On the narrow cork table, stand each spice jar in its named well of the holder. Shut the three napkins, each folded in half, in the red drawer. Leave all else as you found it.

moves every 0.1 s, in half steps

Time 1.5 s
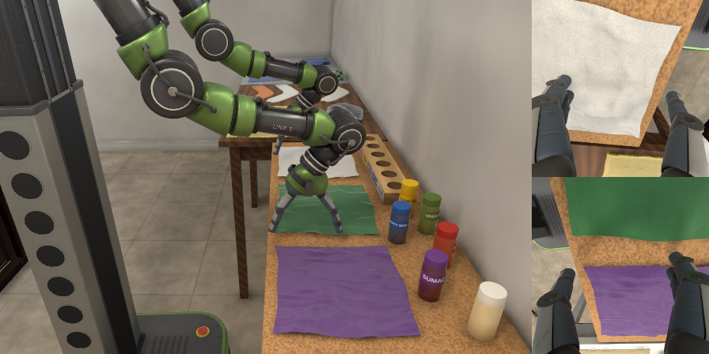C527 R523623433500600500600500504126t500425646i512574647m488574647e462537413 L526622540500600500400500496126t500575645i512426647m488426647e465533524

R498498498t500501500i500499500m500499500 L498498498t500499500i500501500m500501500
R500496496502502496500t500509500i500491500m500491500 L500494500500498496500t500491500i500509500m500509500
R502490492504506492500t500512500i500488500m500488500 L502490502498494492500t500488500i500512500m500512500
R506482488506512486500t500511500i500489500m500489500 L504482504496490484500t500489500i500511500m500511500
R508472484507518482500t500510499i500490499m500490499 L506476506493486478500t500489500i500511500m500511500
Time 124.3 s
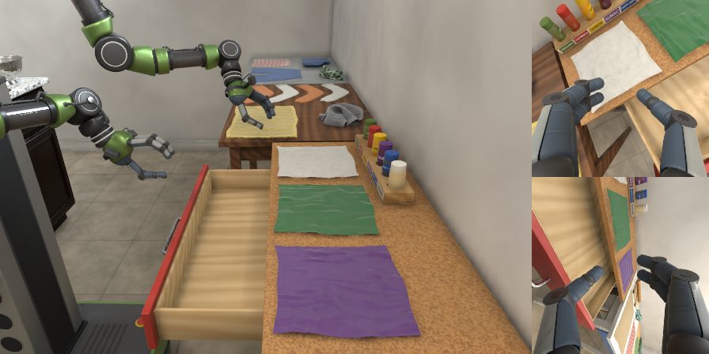C527 R437600468592539493538408495046t500468645i512531647m488531647e351543397 L497598546566573484446532422045t500532646i512469647m488469647e390542538

R537504488503506532500 L461508448526534503500
R537504488503506530500 L461510448526536503500
R537504488503506530500 L461508450526536503500
R537504488503504530500 L461508448527536505500
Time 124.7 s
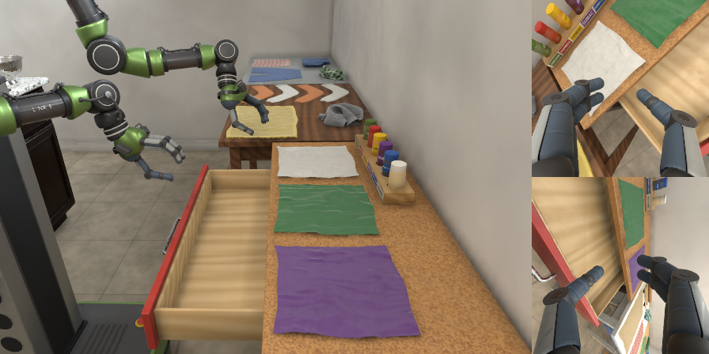C527 R443601466584554491553416492046t500468645i512531647m488531647e351544403 L491599538562577483432541439045t500532646i512469647m488469647e387543534

R537504488503504532500 L461508448527536505500
R537504486503504532500 L461510448527534505500
R537504486503506532500 L461510448529536505500
R537504488505506530500 L461508448529536505500
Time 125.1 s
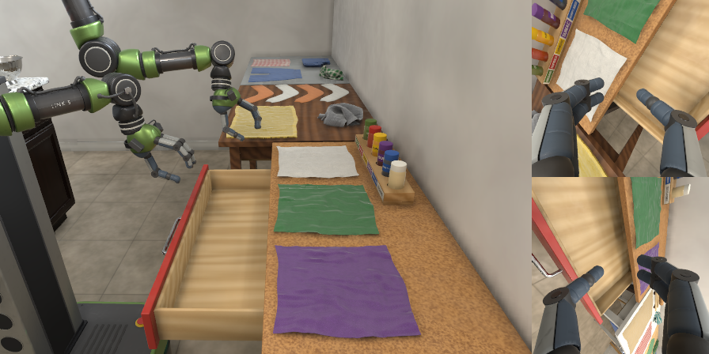C527 R449603464573568491567426489046t500468645i512531647m488531647e354545410 L485601529556581484421547461045t500532646i512469647m488469647e383544531

R537504488503504530500 L461508448529536505500
R535504489503504528500 L461508448527534505500
R535504489503504528500 L461510446526534503500
R531504489503504526500 L463508447526534503500
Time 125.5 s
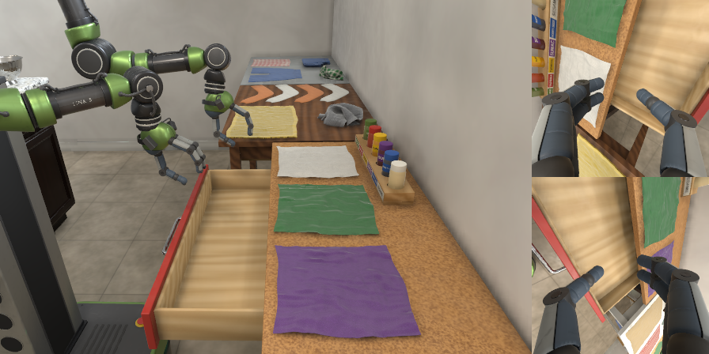C527 R455604463561578491577438486046t500468645i512531647m488531647e361546417 L479603521551585486414549484045t500532646i512469647m488469647e380545528

R529504489502504524500 L463508449524534504500
R525502492502504520500 L466508455522530504500
R521502492502504518500 L470506459520528504500
R520502494502502516500 L472506464518524504500
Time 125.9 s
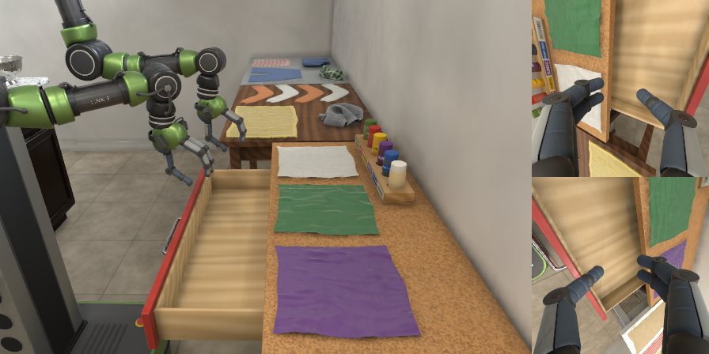C527 R459605461552585490584447484046t500468645i512531647m488531647e369546421 L474604514547587489412548505045t500532646i512469647m488469647e377545526

R516502494501502514500 L477504470516520502500
R514502495501502512500 L480504476512516503500
R512500495501502510500 L484504479510512501500
L489502487506508501500
